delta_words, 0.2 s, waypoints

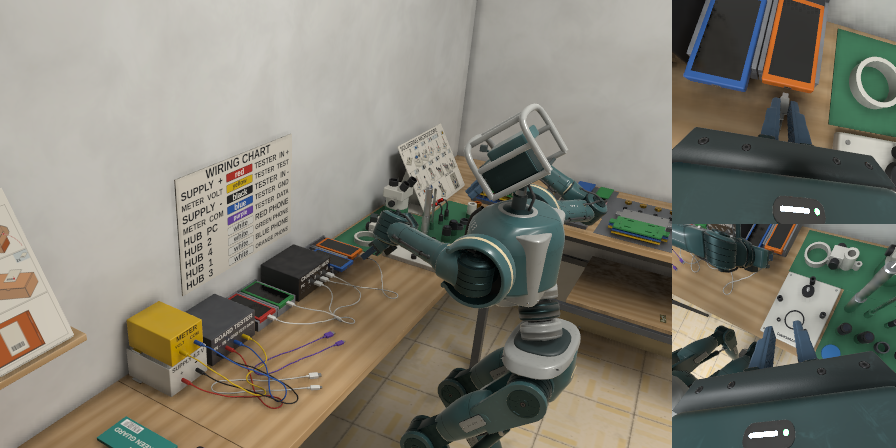R 491 828 2045, -67 74 -5, -7 1 100, 26. L 148 1045 1984, -57 74 35, 53 1 85, 12. Base. Camera 1087, 2 43 90, 100 -4 0

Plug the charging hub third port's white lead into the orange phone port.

R right 0 L left 5 up 1 away 4 close 12 B500500500
